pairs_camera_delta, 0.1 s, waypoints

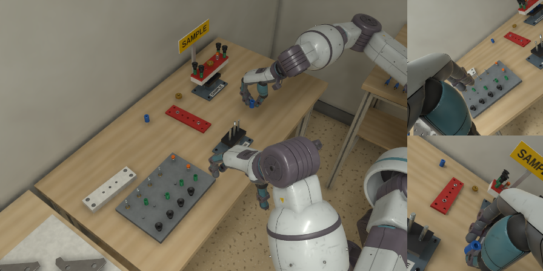R 183 -129 1411, 0 66 75, -80 -44 40, 11, tips 21 42 153, 34 73 155, 9 73 154. L 93 123 931, 0 66 75, 71 53 -47, 119, tips 21 14 152, 30 -130 154, 6 -130 154. Camera 1123, 0 -66 -75

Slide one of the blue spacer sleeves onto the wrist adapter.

R: position x=-39 y=+27 z=-51 rotation rx=-0.1 ry=-0.4 rz=-0.7 grip=-11 thumb thumb_x=+0 thumb_y=+4 thumb_z=-1 index index_x=+0 index_y=-3 index_z=-1 middle middle_x=+0 middle_y=-2 middle_z=-1 | L: position x=+0 y=+0 z=+0 rotation rx=+0.1 ry=+0.0 rz=+0.0
